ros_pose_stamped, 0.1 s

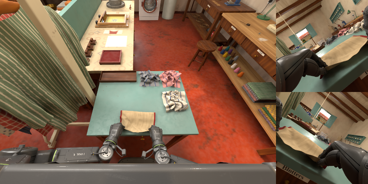R 323 -78 820, 48 14 -87, 88 -6 47, 0, tips 12 33 106, 20 40 105, 5 41 106, -8 36 48, -18 35 43. L 337 97 821, 45 -21 -87, -88 6 -47, 0, tips 12 -34 105, 22 -40 105, 5 -39 105, -8 -36 48, -18 -35 43. Base. Head 0 54. Camera 124 0 1498, 58 0 -81, 0 -100 0
right_pose: {position: {x: 0.3226, y: -0.0780, z: 0.8196}, orientation: {x: 0.692, y: 0.674, z: 0.229, w: 0.119}}
right_gripper: {position: 0.0000}
right_thumb: {thumb_x: 0.0120, thumb_y: 0.0335, thumb_z: 0.1061}
right_index: {index_x: 0.0203, index_y: 0.0398, index_z: 0.1047}
right_middle: {middle_x: 0.0055, middle_y: 0.0412, middle_z: 0.1064}
right_ring: {ring_x: -0.0085, ring_y: 0.0357, ring_z: 0.0476}
right_little: {little_x: -0.0183, little_y: 0.0349, little_z: 0.0434}
left_pose: {position: {x: 0.3366, y: 0.0970, z: 0.8209}, orientation: {x: -0.643, y: 0.721, z: -0.236, w: 0.102}}
left_gripper: {position: 0.0000}
left_thumb: {thumb_x: 0.0124, thumb_y: -0.0338, thumb_z: 0.1051}
left_index: {index_x: 0.0215, index_y: -0.0402, index_z: 0.1050}
left_middle: {middle_x: 0.0048, middle_y: -0.0393, middle_z: 0.1051}
left_ring: {ring_x: -0.0084, ring_y: -0.0359, ring_z: 0.0477}
left_little: {little_x: -0.0183, little_y: -0.0346, little_z: 0.0434}
base: {forward: 0.0000, left: 0.0000, turn_left: 0.000}
head: {pan: 0.000, tilt: 0.950}

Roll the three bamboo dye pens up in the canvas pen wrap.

right_pose: {position: {x: 0.3258, y: -0.0789, z: 0.8218}, orientation: {x: 0.692, y: 0.674, z: 0.229, w: 0.119}}
right_thumb: {thumb_x: 0.0130, thumb_y: 0.0344, thumb_z: 0.1045}
right_index: {index_x: 0.0202, index_y: 0.0443, index_z: 0.1052}
right_middle: {middle_x: 0.0055, middle_y: 0.0436, middle_z: 0.1049}
right_ring: {ring_x: -0.0085, ring_y: 0.0341, ring_z: 0.0532}
right_little: {little_x: -0.0178, little_y: 0.0334, little_z: 0.0479}
left_pose: {position: {x: 0.3394, y: 0.0972, z: 0.8229}, orientation: {x: -0.643, y: 0.721, z: -0.236, w: 0.102}}
left_gripper: {position: 0.0015}
left_thumb: {thumb_x: 0.0125, thumb_y: -0.0328, thumb_z: 0.1041}
left_index: {index_x: 0.0201, index_y: -0.0463, index_z: 0.1050}
left_middle: {middle_x: 0.0053, middle_y: -0.0459, middle_z: 0.1051}
left_ring: {ring_x: -0.0084, ring_y: -0.0338, ring_z: 0.0534}
left_little: {little_x: -0.0178, little_y: -0.0330, little_z: 0.0484}
base: {forward: -0.0001, left: 0.0000, turn_left: 0.000}
head: {pan: 0.002, tilt: 0.950}
